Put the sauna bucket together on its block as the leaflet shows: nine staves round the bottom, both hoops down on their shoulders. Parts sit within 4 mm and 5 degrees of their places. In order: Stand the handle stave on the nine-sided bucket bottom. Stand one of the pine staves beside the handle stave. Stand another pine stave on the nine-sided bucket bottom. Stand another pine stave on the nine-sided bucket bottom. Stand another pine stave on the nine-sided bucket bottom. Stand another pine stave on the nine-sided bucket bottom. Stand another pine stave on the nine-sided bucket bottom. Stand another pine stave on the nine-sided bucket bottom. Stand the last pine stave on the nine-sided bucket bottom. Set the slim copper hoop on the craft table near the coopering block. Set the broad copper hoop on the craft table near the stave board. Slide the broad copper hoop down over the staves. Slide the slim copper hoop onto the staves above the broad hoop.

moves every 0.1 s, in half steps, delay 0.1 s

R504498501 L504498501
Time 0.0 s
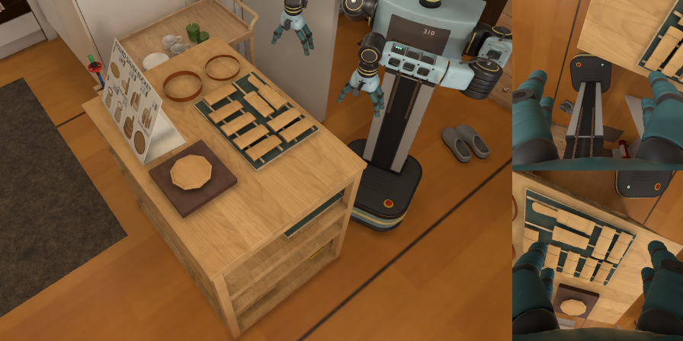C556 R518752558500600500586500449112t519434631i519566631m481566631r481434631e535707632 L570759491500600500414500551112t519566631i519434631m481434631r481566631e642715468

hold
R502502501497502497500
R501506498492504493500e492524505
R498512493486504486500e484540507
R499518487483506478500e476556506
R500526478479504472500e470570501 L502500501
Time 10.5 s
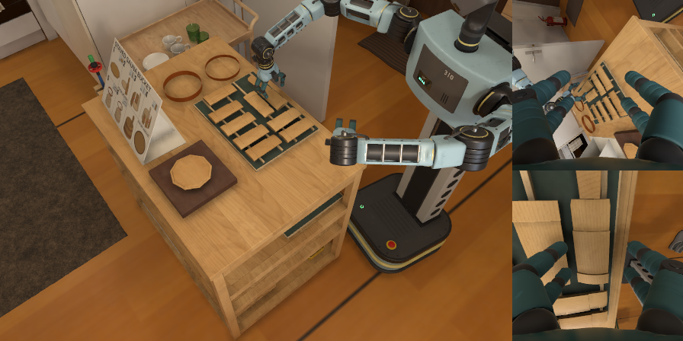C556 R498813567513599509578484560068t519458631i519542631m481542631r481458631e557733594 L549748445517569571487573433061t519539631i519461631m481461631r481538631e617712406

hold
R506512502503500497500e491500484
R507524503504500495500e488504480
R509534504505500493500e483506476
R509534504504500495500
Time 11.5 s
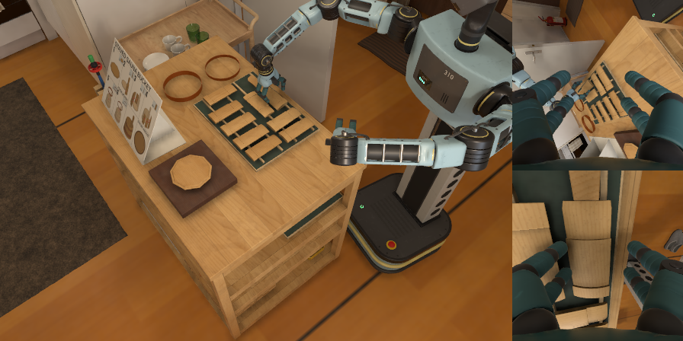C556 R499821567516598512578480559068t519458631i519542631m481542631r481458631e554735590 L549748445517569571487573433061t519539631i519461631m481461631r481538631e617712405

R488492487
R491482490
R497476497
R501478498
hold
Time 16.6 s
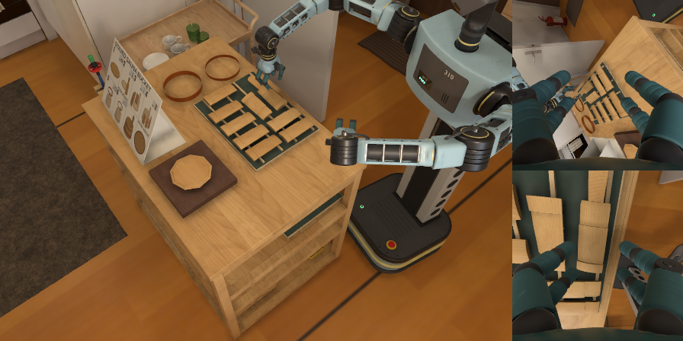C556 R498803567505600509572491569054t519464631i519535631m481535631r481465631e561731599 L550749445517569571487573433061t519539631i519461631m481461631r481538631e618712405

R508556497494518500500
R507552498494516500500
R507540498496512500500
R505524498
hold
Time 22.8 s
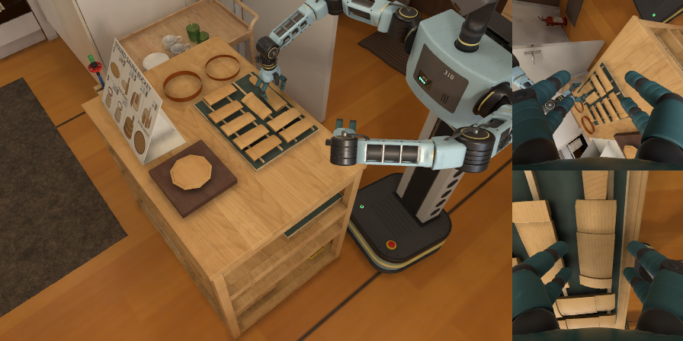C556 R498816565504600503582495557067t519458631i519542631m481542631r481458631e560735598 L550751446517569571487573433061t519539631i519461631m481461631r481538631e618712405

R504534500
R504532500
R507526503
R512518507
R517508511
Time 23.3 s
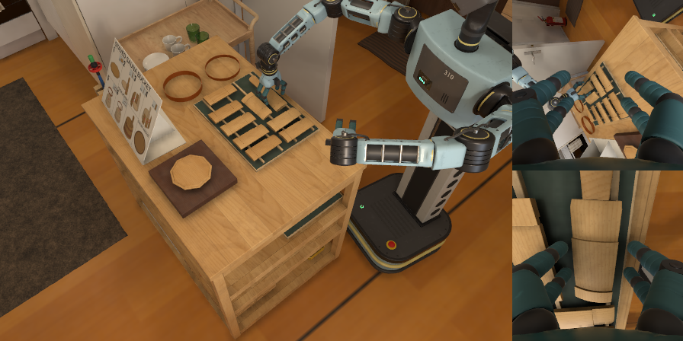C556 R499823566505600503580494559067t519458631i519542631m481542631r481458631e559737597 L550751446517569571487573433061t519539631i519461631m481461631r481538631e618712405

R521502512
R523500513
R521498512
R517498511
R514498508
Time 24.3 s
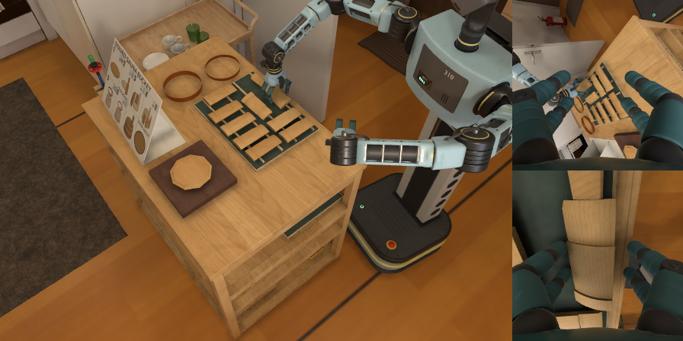C556 R503825569504600503580495559068t519458631i519542631m481542631r481458631e562737601 L550751446517569571487573433061t519539631i519461631m481461631r481538631e618712405

R504498500
hold
hold
R503496499
R499494497
R497492497496500505500
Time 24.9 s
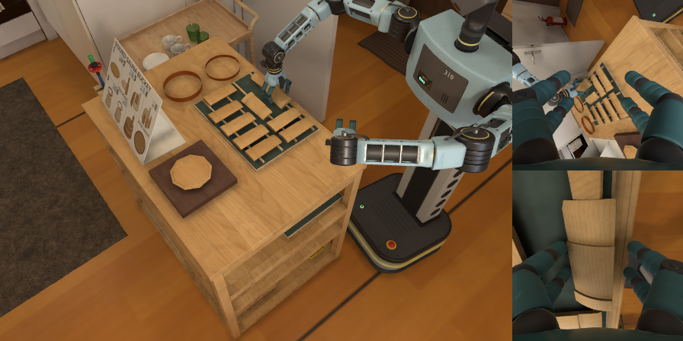C556 R503825569504600503580495559068t519458631i519542631m481542631r481458631e563737601 L550751446517569571487573433061t519539631i519461631m481461631r481538631e618712405

R496492499495498509500
R498494499495498509500
hold
hold
hold
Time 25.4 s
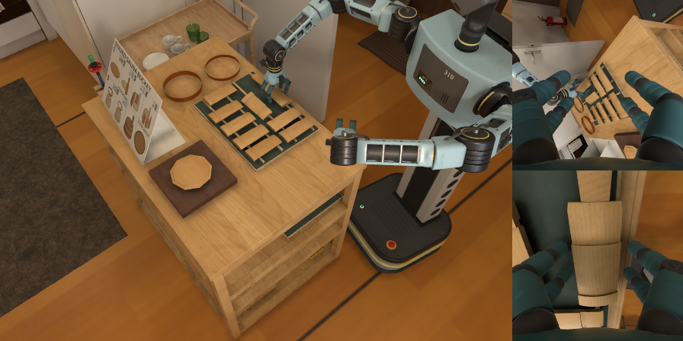C556 R502824569501600500580499560068t519458631i519542631m481542631r481458631e564737602 L550751447517569571487573433061t519539631i519461631m481461631r481538631e618712405

hold
hold
hold
Rt500512500i500488500m500489500r500511500
R503498499498498499500
Rt500510500m500489500r500511500
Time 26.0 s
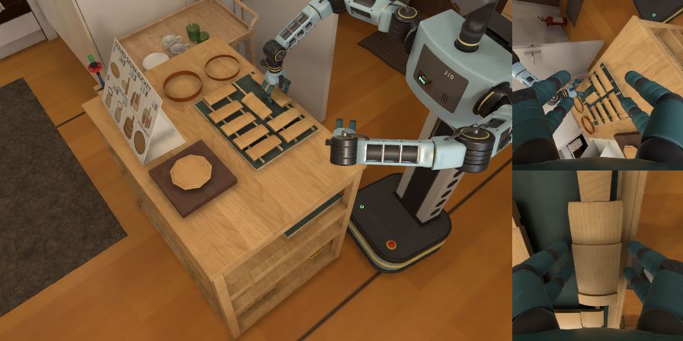C556 R502824569500600500580500560064t519460631i519540631m481540631r481459631e564737602 L550751447517569571487573433061t519539631i519461631m481461631r481538631e618712405

Rt500502499i500496499m500496499r500505499
Rt500503499i500494499m500494499r500505499
hold
hold
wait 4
R504480500 L504500500
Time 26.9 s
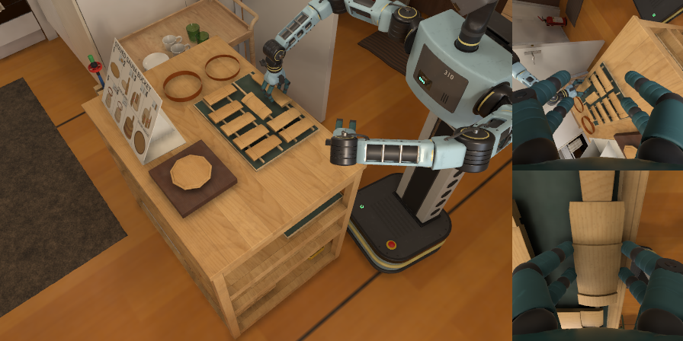C556 R502824569501600499579500561051t519467631i519534631m481534631r481466631e564737602 L550751446517569571487573433061t519539631i519461631m481461631r481538631e618712405

R504462500
R503436499501496503500 L504502501
R503414499500490504500 L506502502
R504392500501482509500
R504374500501476513500 L506502502
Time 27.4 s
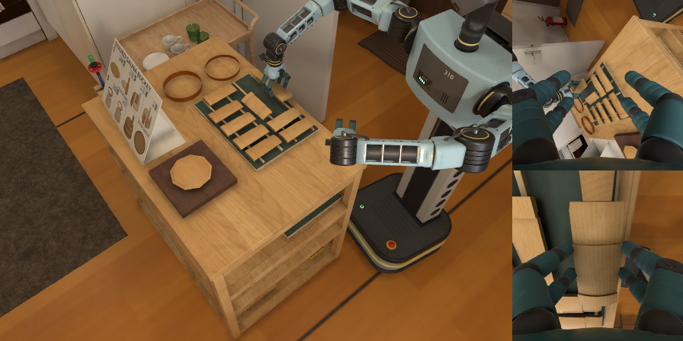C556 R502814569499600499577501563051t519467631i519534631m481534631r481466631e566736605 L550751447517568571487573433061t519539631i519461631m481461631r481538631e618712405

R504362500501472515500 L504504501
R504358500501470515500 L506504502
R504356500499468515500 L506506502
R504356500499466515500 L506506502
R506356496498466516500 L506506502
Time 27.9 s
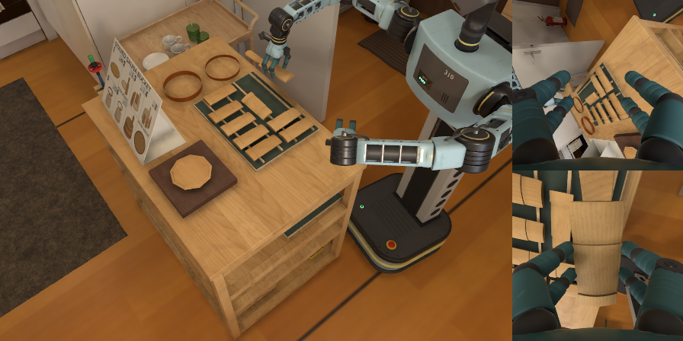C556 R502787569489599498563509577051t519467631i519534631m481534631r481466631e573733610 L550752447517568571487573433061t519539631i519461631m481461631r481538631e618712404

R511360487498464516500 L505506504
R527376463495462518500 L505506504
R542396435493460519500 L505506504
R557430408493460519500 L505508504
R566460390494462517500 L505508504
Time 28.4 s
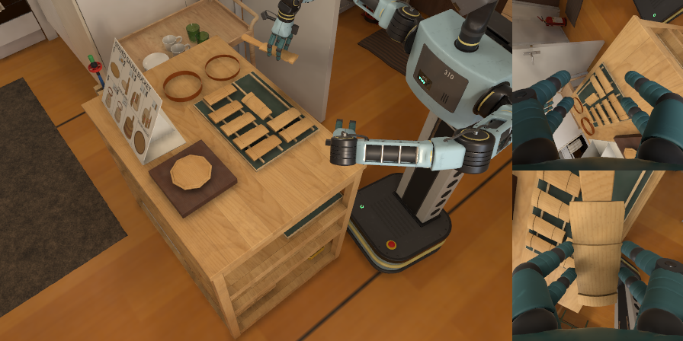C556 R506763563478597491540518590051t519467631i519534631m481534631r481466631e576732612 L550753448517569571487573433061t519539631i519461631m481461631r481538631e618713404

R571482382492464516500 L505510504
R574492376490466513500 L505510504
R575498377489466513500 L504510506
R576500375489466513500 L504508506
R576500375489466513500 L504508506
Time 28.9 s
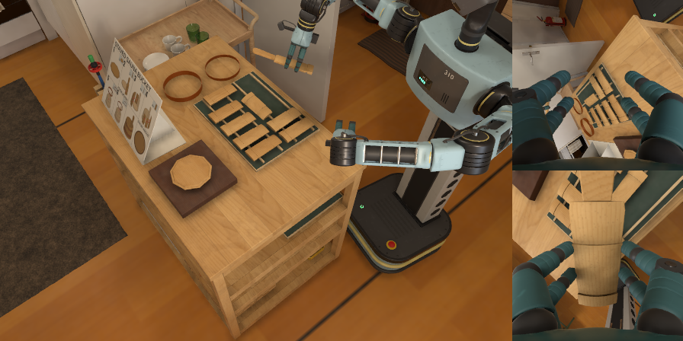C556 R519759540471593480516526595051t519467631i519534631m481534631r481466631e576731612 L550755449517569571487573433061t519539631i519461631m481461631r481538631e618713404

R576500375487466510500e464480476 L505506504e497504501
R576500375487466510500e460476470 L505506504
R576498375487466510500e456470464 L505506504
R578500376486468509500e453468456 L505506504
R576500375486466509500 L505506504
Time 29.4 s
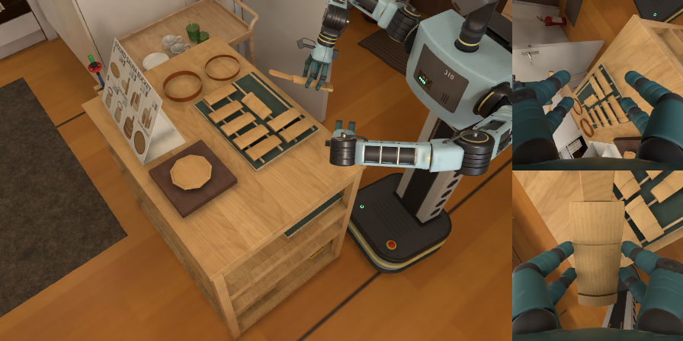C556 R534759515469589466492533594051t519467631i519534631m481534631r481466631e569728607 L551757451517569571487573433061t519539631i519461631m481461631r481538631e618714404

R576500375484466509500 L506506502
R576500375484466509500 L506506502
R576500375484466507500 L504504501
R575502377484466507500 L504502501
R575512379482464508500e450478414 L504502501
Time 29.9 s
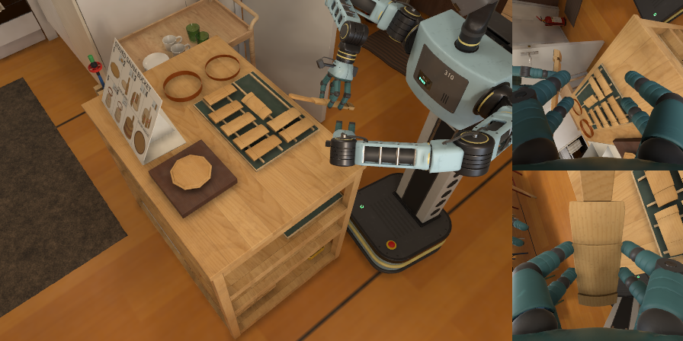C556 R548759491473584452470540587051t519467631i519534631m481534631r481466631e559721595 L551758451517569571487573433061t519539631i519461631m481461631r481538631e618714404

R571528384480462507500e454494418 L503502503
R560554405479462505500e466514439 L503502503
R546576432481462505500e475538460 L503502503
R529578460484470502500e484546485
R517566483487478501500e494542498 L503500503
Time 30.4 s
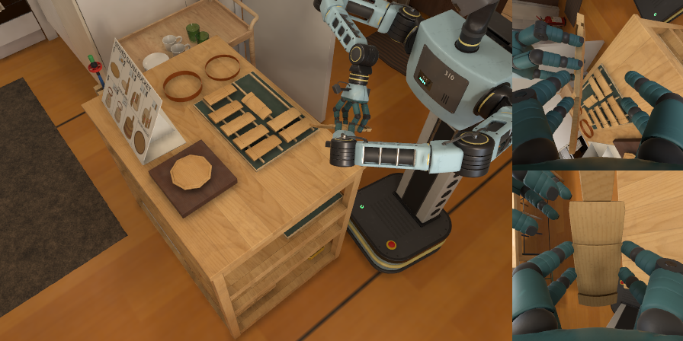C556 R559768471483576438448547572051t519467631i519534631m481534631r481466631e550721580 L551759451517568571487573433061t519539631i519461631m481461631r481538631e618714404

R510542495491486501500e499526508
R507522498
hold
L504500500
hold
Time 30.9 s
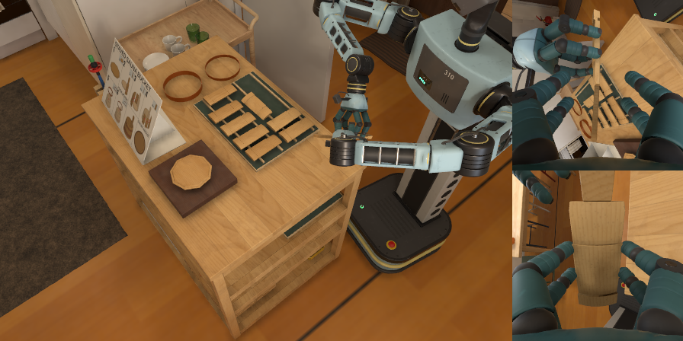C556 R561775470487573433443550565051t519467631i519534631m481534631r481466631e550726580 L551759452517569571487573433061t519539631i519461631m481461631r481538631e618714403

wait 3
R502500501
hold
R501500503 L502500501
hold
hold
L504498501
L504498501
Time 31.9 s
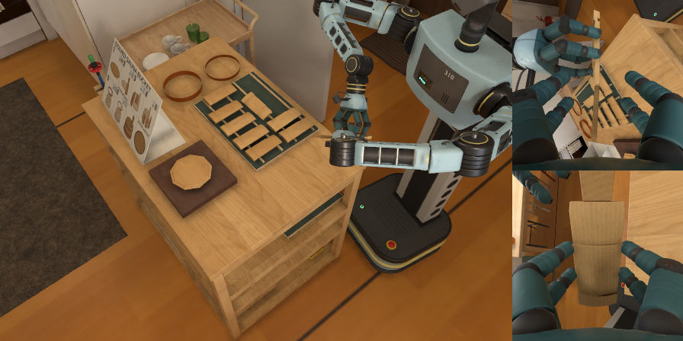C556 R561775470488573433443550565051t519467631i519534631m481534631r481466631e550726581 L551759452517568571487573433061t519539631i519461631m481461631r481538631e618715404

hold
L505506510t500495500i500505500m500505500r500495500
L506516528496500499500
L509532544494498498500t500495500i500505500m500505500r500495500
L513544556t500495500i500505500m500505500r500495500
L516552558t500495500i500505500m500505500r500495500
L517550551500500500500t500495500i500505500m500505500r500495500
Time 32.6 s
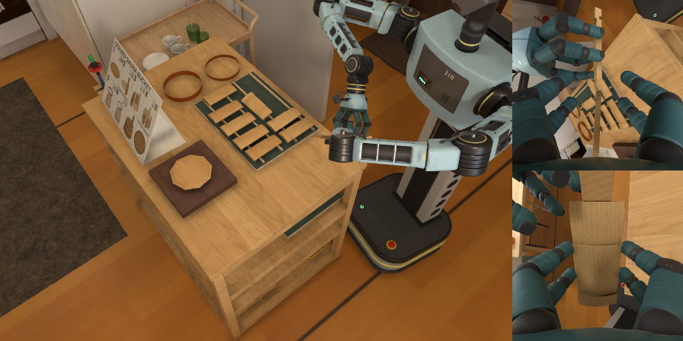C556 R561775470488573433443550565051t519467631i519534631m481534631r481466631e550726581 L552763457517570570488572431051t519533631i519466631m481466631r481533631e617715404

L515540540t500495500i500505500m500505500r500495500
L511526526t500495500i500505500m500505500r500495500
L508514514t500495500i500505500m500505500r500495500
Lt500495500i500505500m500505500r500495500
Lt500495500i500505500m500505500r500495500
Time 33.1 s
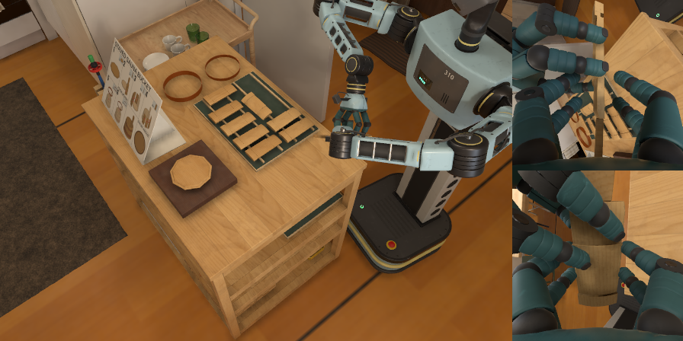C556 R560775470488573433443550565051t519467631i519534631m481534631r481466631e550726581 L553771465517570570488572431036t519525631i519473631m481473631r481527631e616717405

Lt500495500i500505500m500505500r500495500
Lt500495500i500505500m500505500r500495500
Lt500495500i500505500m500505500r500495500
Lt500495500i500505500m500505500r500495500
Lt500495500i500505500m500505500r500495500
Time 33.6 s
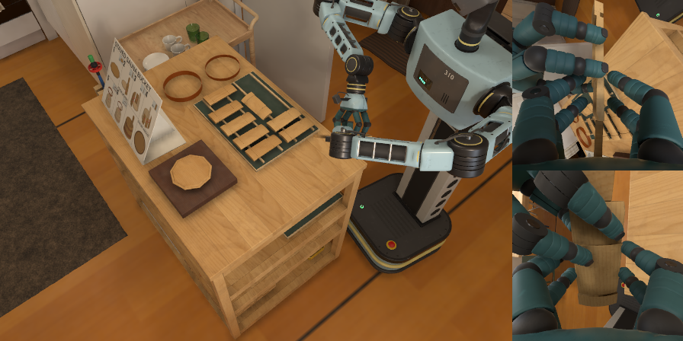C556 R561775470488573433443550565051t519467631i519534631m481534631r481466631e550726581 L554771465517570570489572431021t519518631i519480631m481480631r481520631e616717404

Lt500495500i500505500m500505500r500495500
Lt500495500i500505500m500505500r500495500
Lt500499500i500505500m500505500r500495500
Lt500501500i500501500m500505500r500495500
Lm500505500r500498500
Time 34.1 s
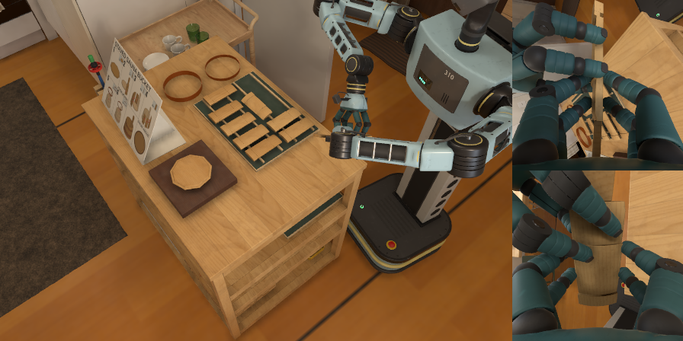C556 R561775470488573433443550565050t519467631i519534631m481534631r481466631e550726581 L554771465517570570489572431011t519513632i519486632m481487631r481513631e616717404

Lt500494498i500507498m500505498r500495498
Lt500488495i500516493m500514493r500485493
Lt500483492i500524488m500522487r500477487
Lt500484492i500524487m500523487r500476487
Lr500477488
L502498501t500485493
B500502497
Lm500522488 B501508489
B502517478
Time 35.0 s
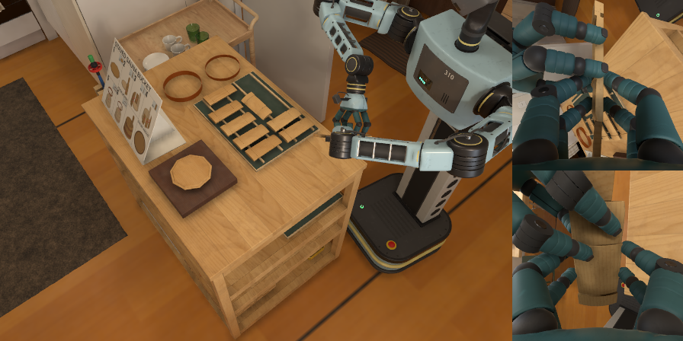C556 R560775470487573433443550565050t519467631i519533631m481534631r481466631e550726581 L553771465517570570488572431007t519511630i519488631m481490631r481511631e616717404

B504527466
B505536455
B507544445
B508550437
R503500499 B509555430
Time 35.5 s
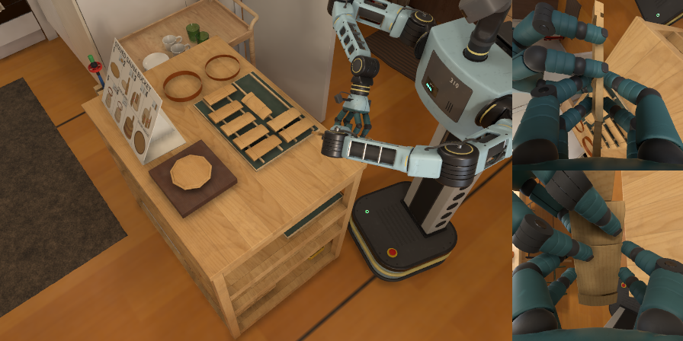C556 R561775468478573435452550572050t519467631i519533631m481534631r481466631e565726579 L553771465527570567479572433007t519511630i519488631m481490631r481511631e607717396

B510559424
B511561421
B512562419
B511562420
B511561422
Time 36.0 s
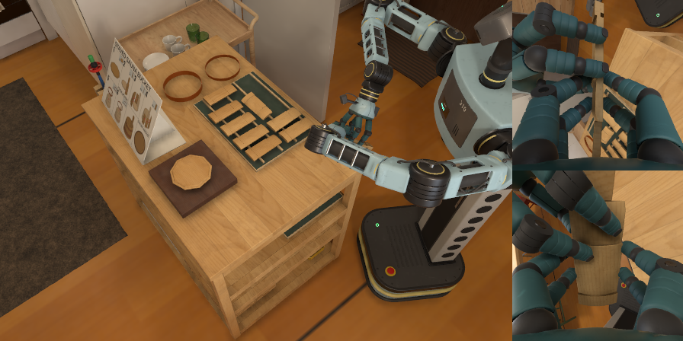C556 R560775465461573443474550582050t519467631i519533631m481534631r481466631e595726571 L552771464544570557462572442007t519511630i519488631m481490631r481511631e584717383

B510558426
B509553432
B507547440
B506540449
B505532459
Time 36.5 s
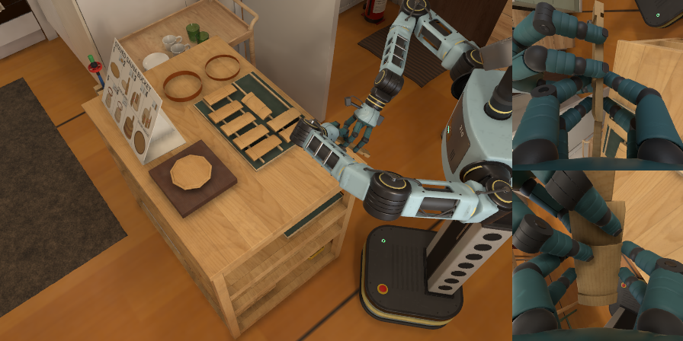C556 R559775462448573456496550587050t519467631i519533631m481534631r481466631e620726555 L550771463557570544448572454007t519511630i519488631m481490631r481511631e561717377

B503523470
B502514482
hold
hold
hold
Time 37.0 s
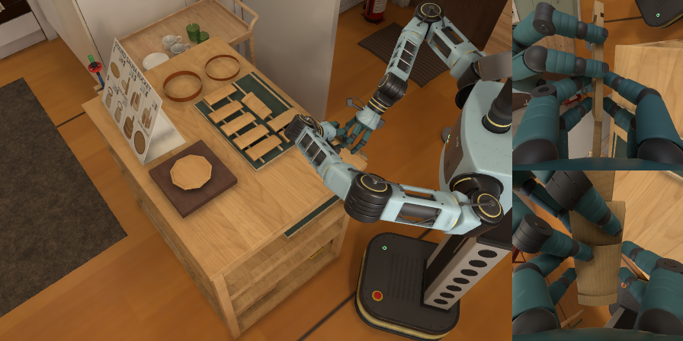C556 R558775461444573461504550587050t519467631i519533631m481534631r481466631e628726548 L550771463561570538444572459007t519511630i519488631m481490631r481511631e552717376

hold
hold
hold
B501501500
B503505498
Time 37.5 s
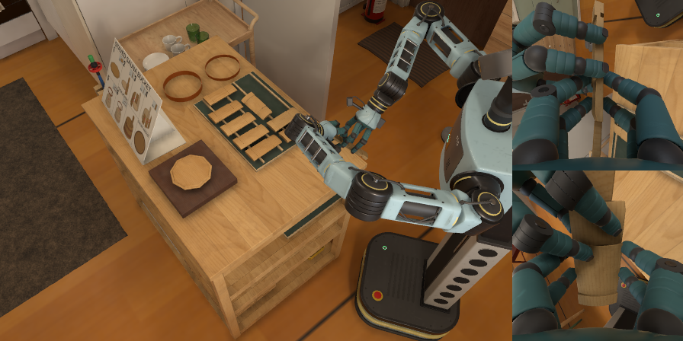C556 R558775462444573461504550586050t519467631i519533631m481534631r481466631e628726548 L550771463561570538444572459007t519511630i519488631m481490631r481511631e552717376

B508512495
B513520491
B519528488
B524535485
B528541483
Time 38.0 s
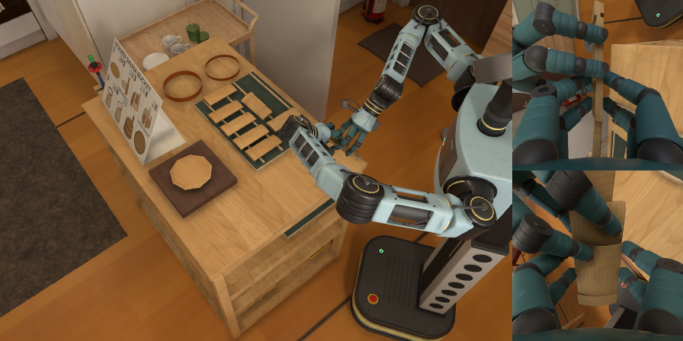C556 R552775458443573462506550586050t519467631i519533631m481534631r481466631e623726543 L544771460562570536443571460007t519511630i519488631m481490631r481511631e544717373

B531547480
B534551478
B537554477
B539557476
B541559475
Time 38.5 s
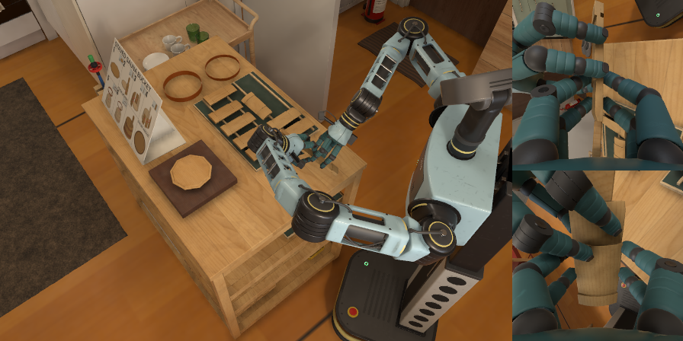C556 R531775447440573466513550586050t519467631i519533631m481534631r481466631e608726527 L523771449564570532440571464007t519511630i519488631m481490631r481511631e517717363

B541559475
B540558475
B539557476
B537554477
B534550478
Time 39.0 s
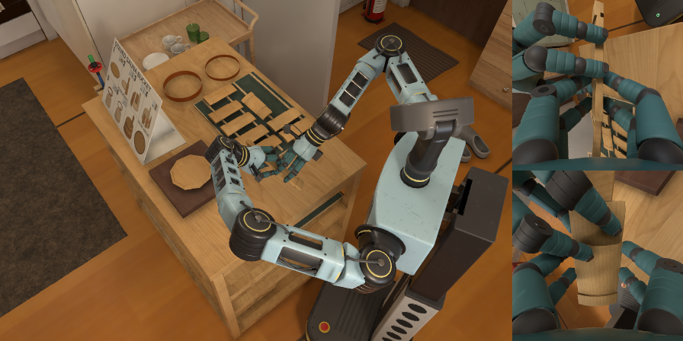C556 R503775436438573472520550584050t519467631i519533631m481534631r481466631e588726508 L495771439567570526437572470007t519511630i519488631m481490631r481511631e482717353

B531546480
B527541483
B523534486
B518527489
B513519492
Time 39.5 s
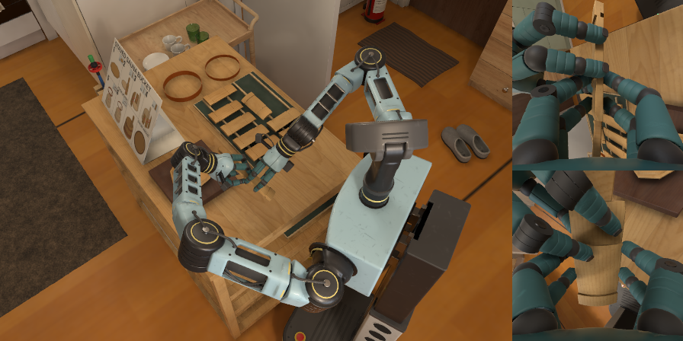C556 R482775428436573476526550583050t519467631i519533631m481534631r481466631e572726495 L474771432569570521435572475007t519511630i519488631m481490631r481511631e455717348

B507511495
Li500524487r500478489 B503504498
hold
hold
hold
